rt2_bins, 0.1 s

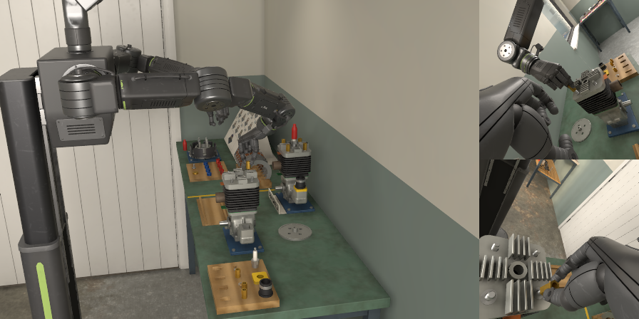R 514 35 250, -2 -1 -100, -80 60 2, 3, tips 14 28 105, 14 49 106, 6 38 54, -8 36 48, -18 35 43. L 447 228 313, 12 -29 -95, -35 88 -31, 18, tips 14 -18 90, 14 -60 91, 5 -36 62, -8 -34 55, -18 -32 50. Base. Camera 230 -1392 776, 17 93 -34, 98 -18 -2

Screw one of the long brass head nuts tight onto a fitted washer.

0 128 128 126 128 128 128 254 128 128 128 128 128 128 128 128 128 128 128 128 128 128 128 128 128 128 128 128 128 197 128 128 128 128 128 128 128 128 128 128 128 128 128 128 128 128 128 128
